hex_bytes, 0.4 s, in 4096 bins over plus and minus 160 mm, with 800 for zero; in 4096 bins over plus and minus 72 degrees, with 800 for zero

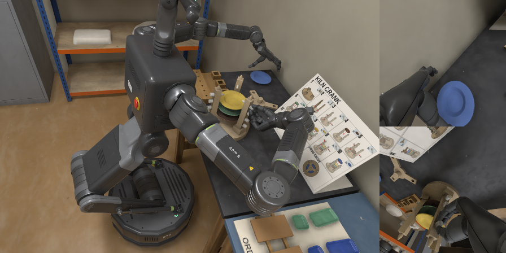R 335 683 761, -57 4 82, 2 100 -3, 8, tips 14 34 124, 24 57 126, 6 57 125, -10 43 58, -22 41 53. L 510 804 1235, 0 100 0, -100 0 2, 96, tips 15 36 107, 21 -130 107, 4 -130 108, -12 -131 105, -30 -123 86. Base. Camera 1669, 8 73 68, 99 -11 0

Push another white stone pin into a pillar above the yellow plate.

80080080A800800800FFF8008008008008008008008008008008008008008008007FB80B8358008008000008017BE84280184D84180184083480384383281284B862800800800
